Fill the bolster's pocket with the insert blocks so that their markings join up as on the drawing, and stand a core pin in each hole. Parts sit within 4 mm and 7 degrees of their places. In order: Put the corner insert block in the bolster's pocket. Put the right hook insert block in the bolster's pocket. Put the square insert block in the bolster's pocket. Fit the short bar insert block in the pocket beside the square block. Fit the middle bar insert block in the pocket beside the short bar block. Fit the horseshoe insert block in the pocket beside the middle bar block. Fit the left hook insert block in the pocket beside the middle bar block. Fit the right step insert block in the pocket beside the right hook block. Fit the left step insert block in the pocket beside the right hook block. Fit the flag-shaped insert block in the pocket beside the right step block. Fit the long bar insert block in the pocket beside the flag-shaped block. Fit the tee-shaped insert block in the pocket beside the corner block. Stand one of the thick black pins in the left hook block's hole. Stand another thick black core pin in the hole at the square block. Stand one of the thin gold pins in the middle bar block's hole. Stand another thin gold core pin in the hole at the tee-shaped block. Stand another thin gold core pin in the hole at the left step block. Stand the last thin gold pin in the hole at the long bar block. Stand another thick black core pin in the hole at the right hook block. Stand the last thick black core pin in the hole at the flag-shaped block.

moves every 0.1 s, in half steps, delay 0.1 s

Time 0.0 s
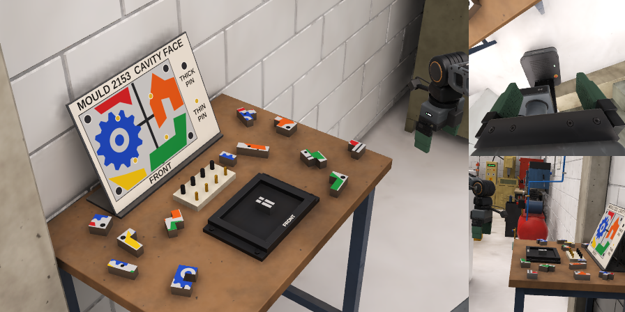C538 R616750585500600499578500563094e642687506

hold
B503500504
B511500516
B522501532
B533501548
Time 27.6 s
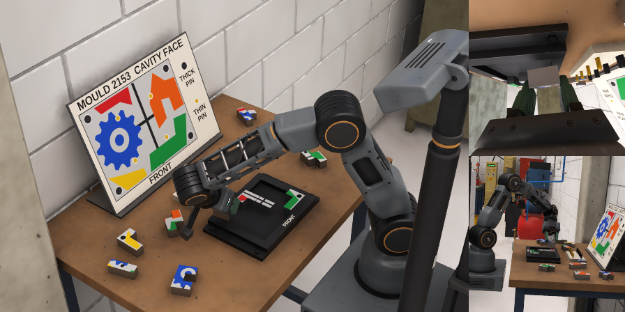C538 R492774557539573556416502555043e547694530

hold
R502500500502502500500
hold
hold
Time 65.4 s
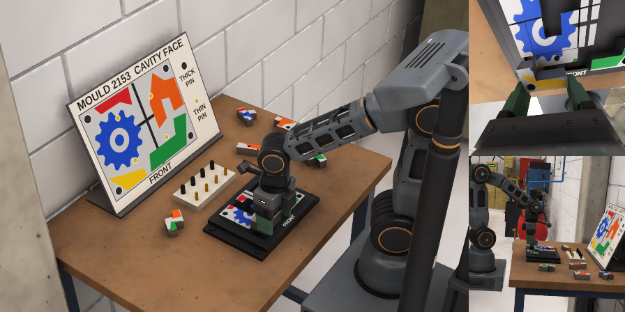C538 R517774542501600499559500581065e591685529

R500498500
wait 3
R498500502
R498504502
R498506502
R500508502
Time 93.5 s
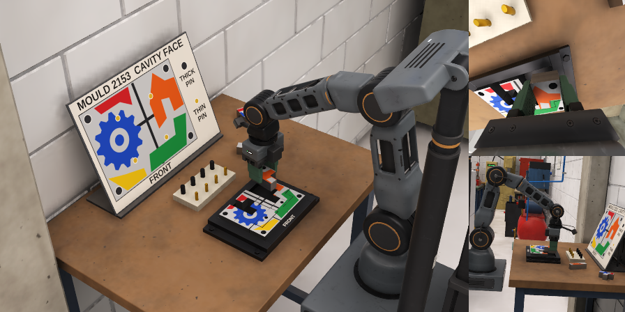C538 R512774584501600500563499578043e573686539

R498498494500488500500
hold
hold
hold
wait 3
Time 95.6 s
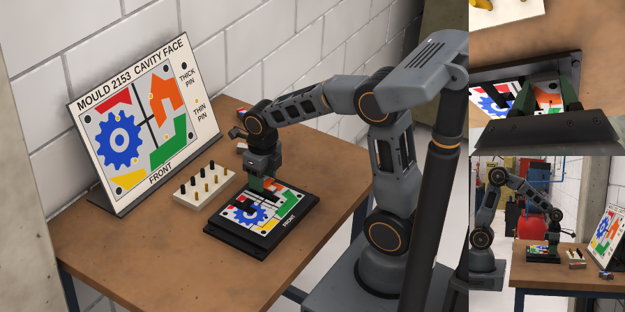C538 R512780584501600499559500581043e570687541

R500508502
hold
R500504502500500500510
R500502502500500500506
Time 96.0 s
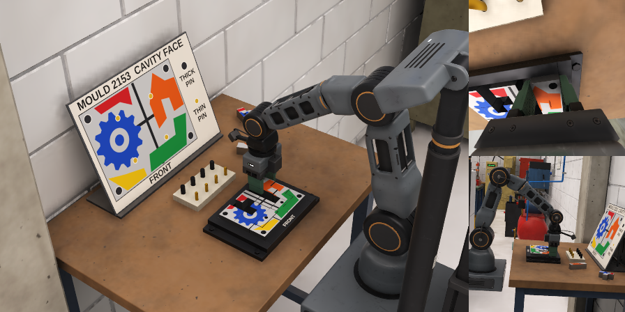C538 R512782584501600499559500581043e569687541

hold
hold
hold
hold
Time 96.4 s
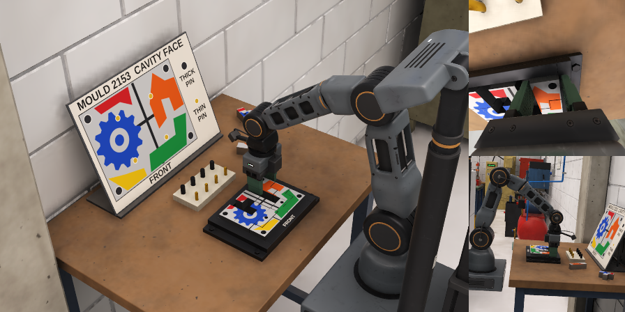C538 R512782584501600499559500581049e569687541

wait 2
R500494498
R500486500
R500476502
R500474506500498500487
R497482520500494500500
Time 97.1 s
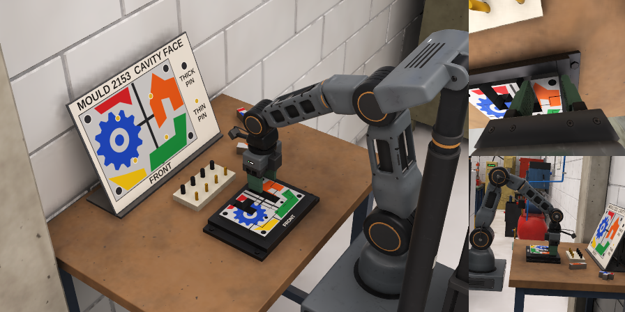C538 R512780584501600499559500581049e570687541

R495492538500488500500
R492500563500482500500
R489500581502480500500
R488500593502478500500
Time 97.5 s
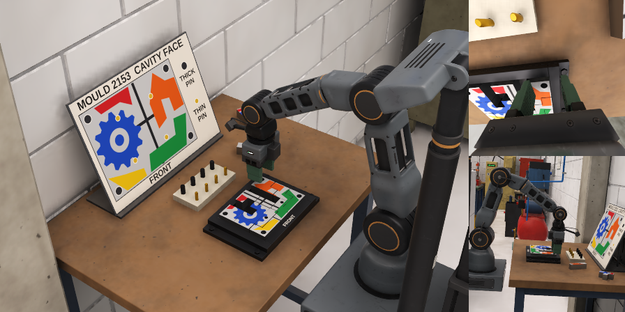C538 R511777594501600499550501586038e566689546

R489500599502478500500
R488502597502478500500
R488504593502478502500
R489512581502480502500
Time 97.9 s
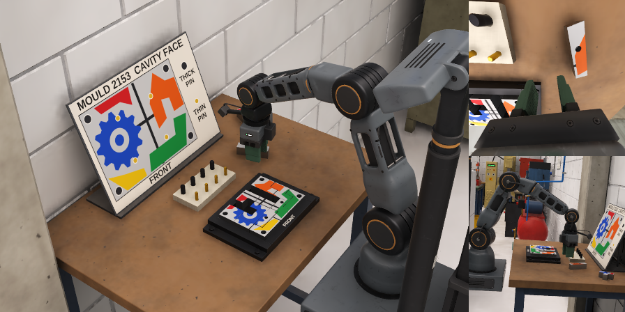C538 R508777611501600499538500593036e561693555

R492518563502482500500
R495516538502488500500
R497508520
R498502506500498502500
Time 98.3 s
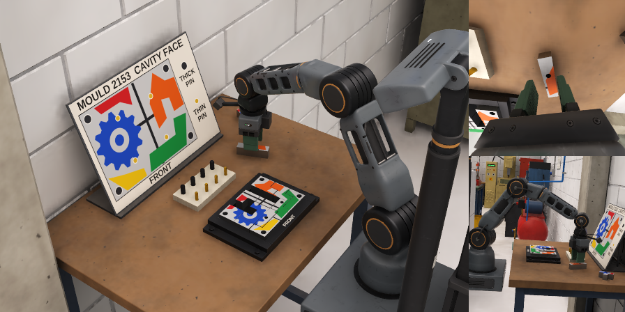C538 R507780625501600500526500597036e556698564

hold
R500500500
hold
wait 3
R500506500
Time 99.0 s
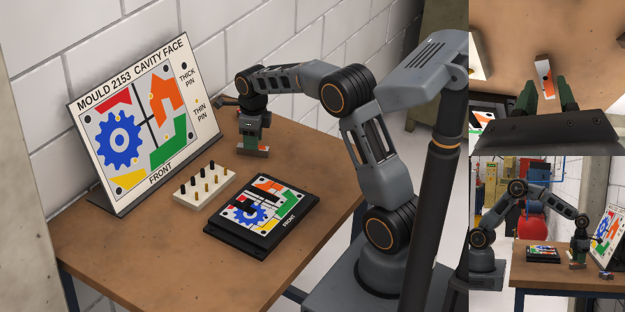C538 R507781626500600500525500597036e556698565

R500512500
R500516500
R500516500500500500492
R500512500
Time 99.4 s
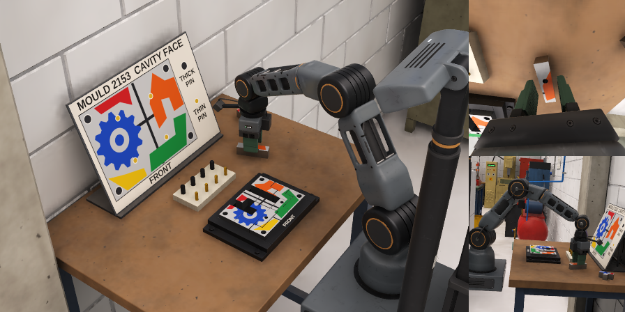C538 R507783626500600500525500597036e556699565

R500506500
hold
hold
R498500500500500500482
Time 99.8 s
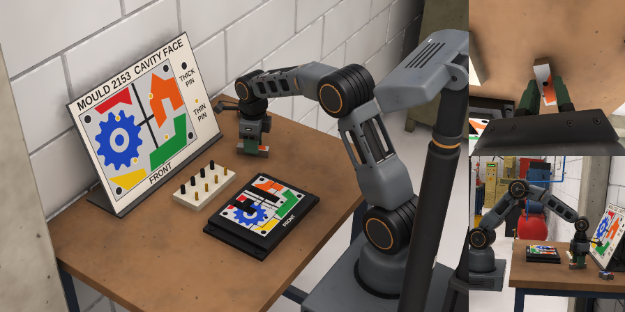C538 R507784626500600500525500597028e555699566

hold
hold
R500500500
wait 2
R500492500
R500480500
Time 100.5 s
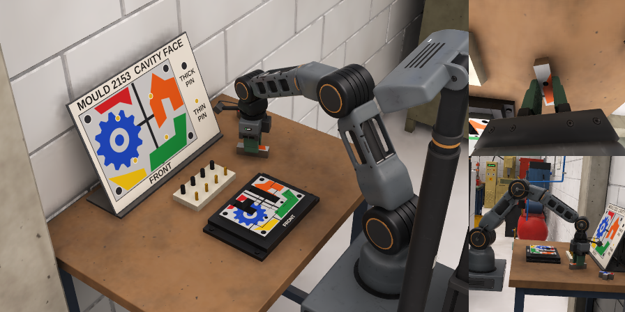C538 R507784626500600500525500597021e555699566

R500458498
R501446490500502500500
R502450472500508500500
R505464450500512500500
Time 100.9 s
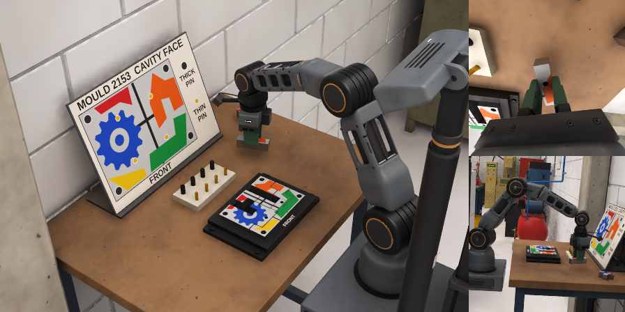C538 R507776624500600500526500596021e557698563

R509482421500516500500
R511492399500520500500
R511498389500522500500
R510498385500522500500
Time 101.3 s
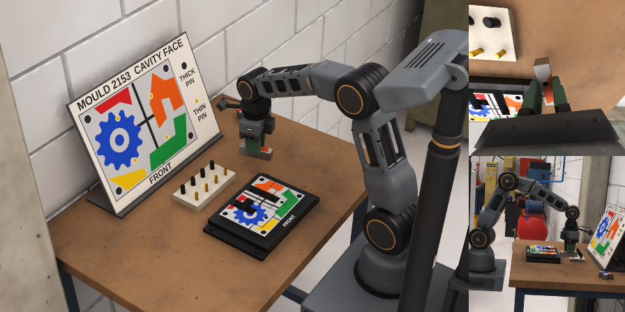C538 R509773604500600501540499592021e565690549

R512498385498522500500
R512498387498522500500
R509498399498520500500
R507498419498518500500
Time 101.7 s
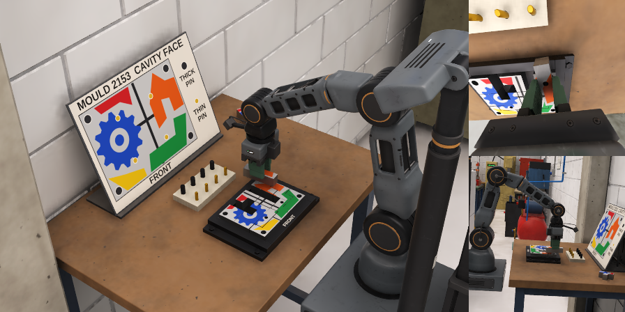C538 R511773581500600501554499584021e574686537

R505498448498512500500
R502498474500506500500
R499498490
hold
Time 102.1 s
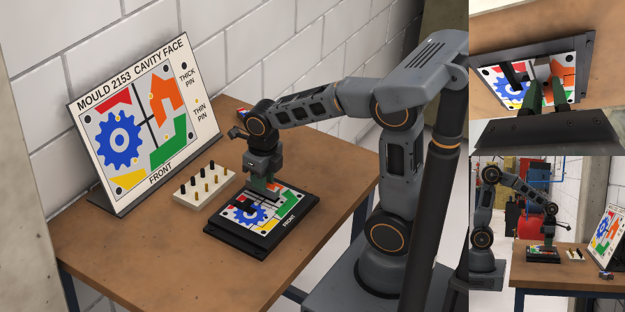C538 R511773574500600501559500581021e577685535

hold
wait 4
R502498502
R502500502
R502502502
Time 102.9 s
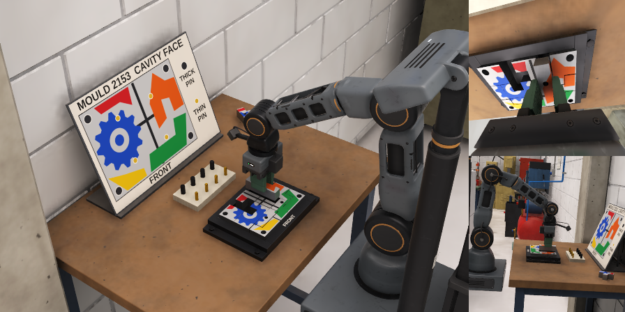C538 R512773574500600501559500581021e577685534

R502506500
R502508500
R500510498
R500508498
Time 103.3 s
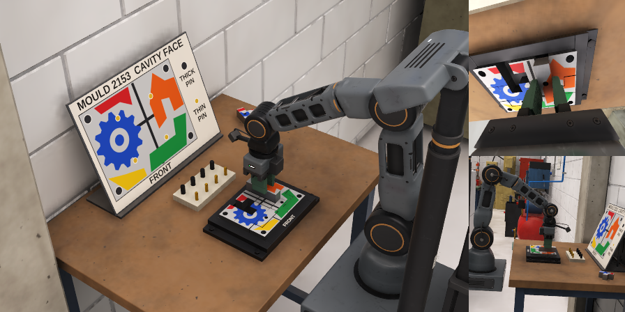C538 R512775574500600501559500581021e576685535

R502508498
R502508500
R500510500
R500510500
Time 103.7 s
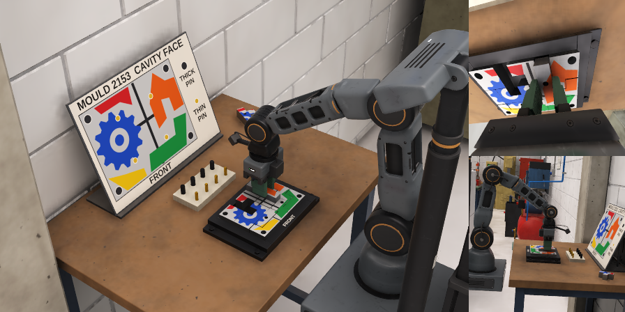C538 R512777573500600501559500581021e576686535

R498508500
R498506500
R498504500
R500502500
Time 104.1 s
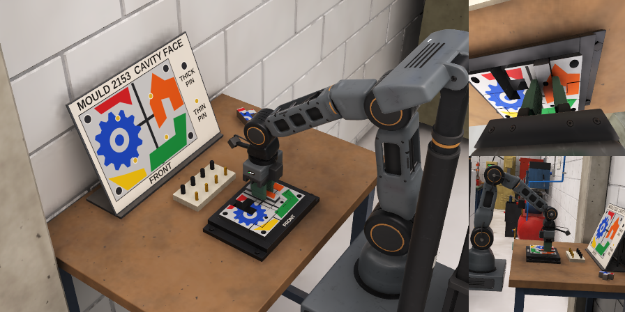C538 R512780573500600501559500581021e574686536

hold
R500500502500502500510
R500500502500502500506
hold
R500500500
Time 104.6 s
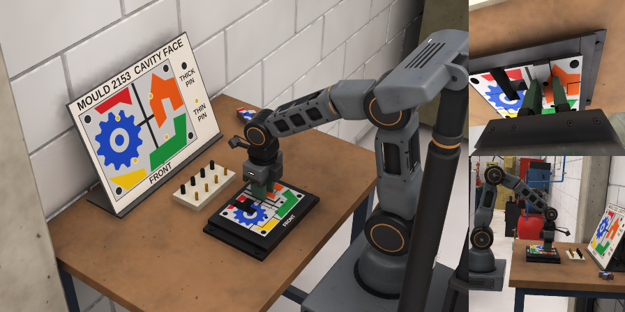C538 R512780574500600500559500580025e574686536

hold
hold
hold
hold
hold
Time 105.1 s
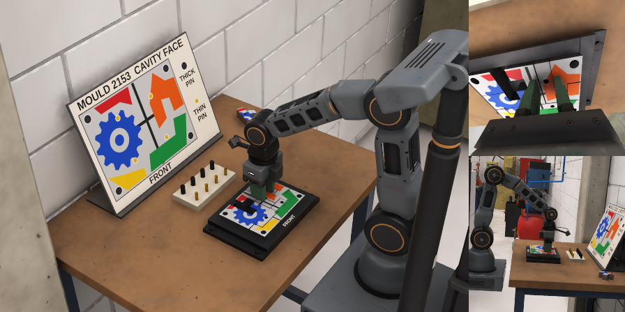C538 R512780574500600500559500580027e574686536

hold
R500494502
R500488504500500500531
R499488516500502500500
R498492534500506498500
R496496564500510498500
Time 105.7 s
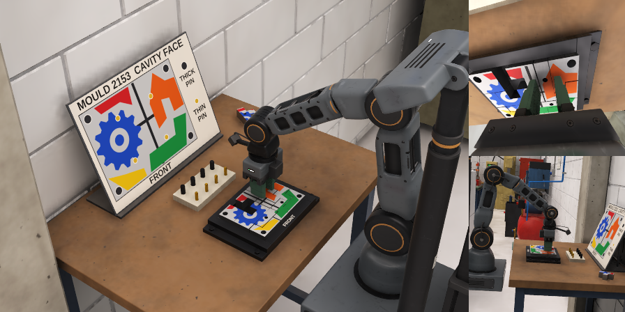C538 R512778575500600500560500580027e575686536

R494498591500514500500
R491500611500518500500
R492500621500518500500
R492500625500516500500
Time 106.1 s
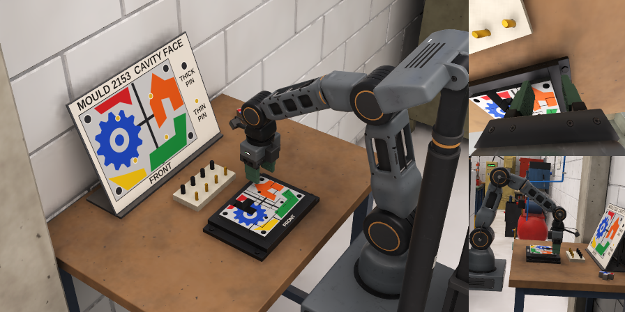C538 R510777595501600500568500573057e566689547

R492500627500516500500
R490502627502518500500
R491502629502518500500
R490500627502518500500
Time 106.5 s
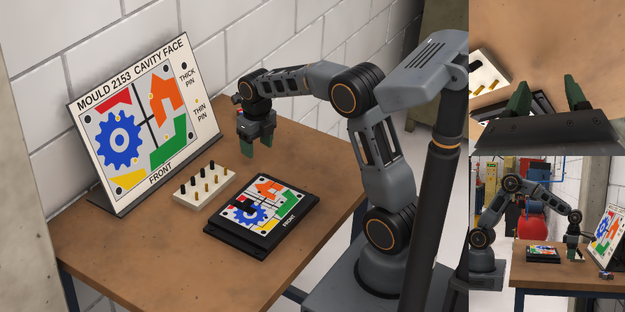C538 R508778622501600499577500564058e558697563

R490500627502518500500
R490502627502518502500
R492504621502516502500
R493512607502516500500
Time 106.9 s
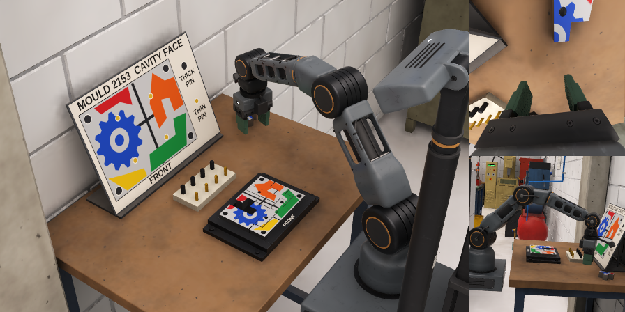C538 R507778648500600499584500554058e552713581

R493520583500514500500
R495516550500510500500
R498508526
R499502510
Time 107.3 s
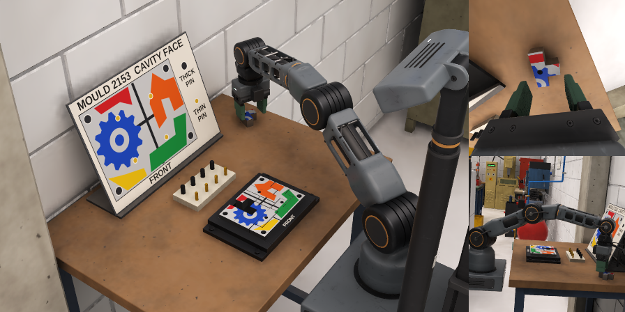C538 R506781663501600499589500546058e549727590

hold
hold
hold
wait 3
R500506500
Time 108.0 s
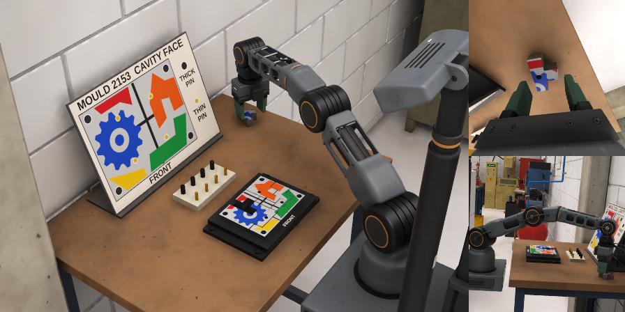C538 R506781663501600499589500546058e548728591

R498512500
R500516500502502502500
R500516500502502502492
R500510500
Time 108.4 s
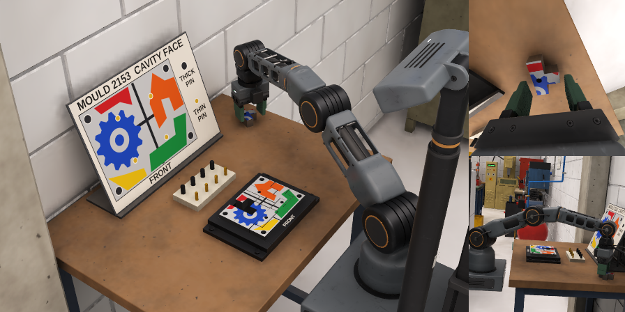C538 R506784663500600500589500546058e549727590

R498506502
hold
hold
hold
R500500500500500500482
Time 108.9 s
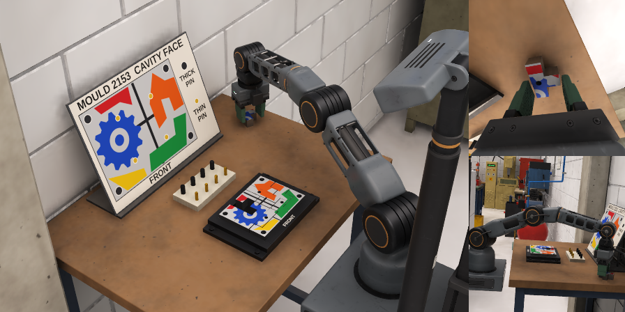C538 R505785664500600500589500546050e548727590

hold
hold
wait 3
R500492500
R502482498
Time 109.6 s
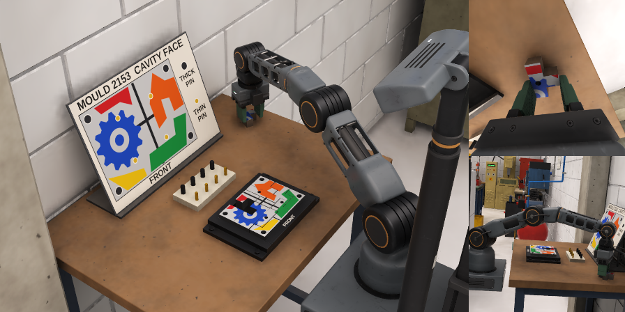C538 R505785664500600500589500546043e548728591

R500460498
R499444492500498500500
R500446472500494500500
R500462446500492500500
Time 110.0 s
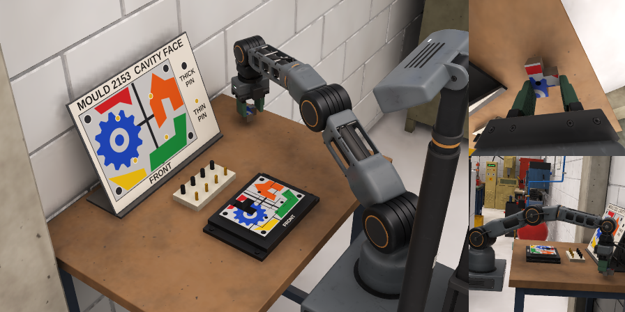C538 R505777662500600500588500547043e549723588

R498478414500488500500
R499490388500484500500
R499496370500484500500
R499496366500484500500
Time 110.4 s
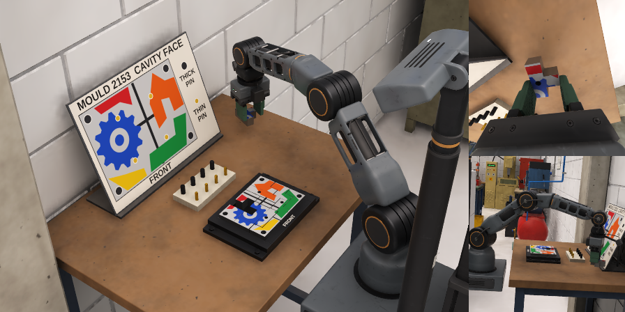C538 R505773646500600500584500554043e552709577

R499498364498484500500
R499498364498484500500
R499498362498484500500
R497496364500482500500
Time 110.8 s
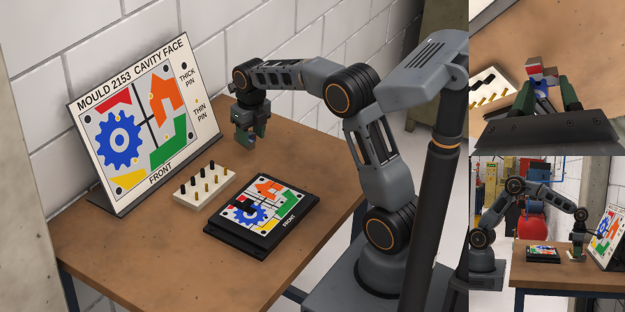C538 R505773615500600500577500564043e561692554

R499496366500482500500
R499496364498484500500
R497498364498484500500
R497498368498484500500
